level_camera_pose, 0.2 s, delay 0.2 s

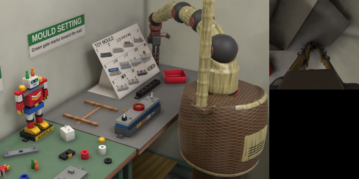R 127 994 2599, -1 100 -1, -17 0 99, 28. Base. Camera 1017, 0 42 91, 100 0 0
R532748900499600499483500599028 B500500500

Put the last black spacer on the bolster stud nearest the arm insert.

R532747900499600500483500599014
